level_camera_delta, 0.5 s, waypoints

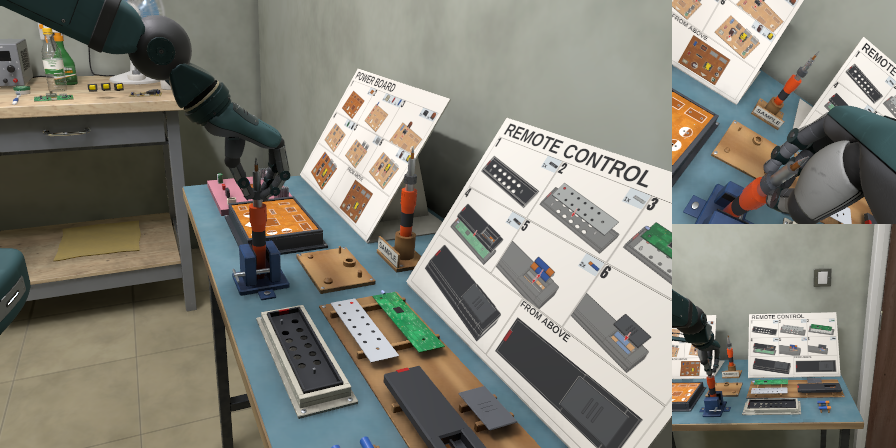R -112 270 742, -2 99 10, 98 0 20, 8, tips 10 36 123, 27 59 125, 6 58 124. Base. Camera 431, 1 40 92, 100 -2 0

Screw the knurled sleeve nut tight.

R498502500522529502492t514527488i493481491m499485493 B500500500
